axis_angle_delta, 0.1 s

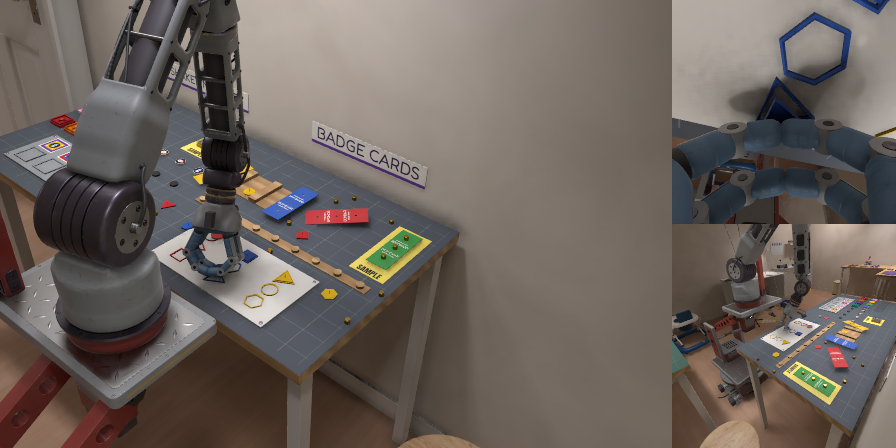R 514 50 830, -41 -18 -89, 39 -92 1, 0, tips 18 -7 130, 18 5 130, -18 6 130, -18 -6 130. Base. Camera -138 -694 1657, 67 46 -58, 59 -80 5

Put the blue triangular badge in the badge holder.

position: 0.0 0.0 -0.5; rotation: -0.50 0.56 -0.67 1.5; thumb: 0.0 0.3 -0.2; index: 0.0 -0.5 -0.3; middle: 0.0 -0.5 -0.3; ring: 0.0 0.6 -0.3
base: 0.0 0.0 0.0
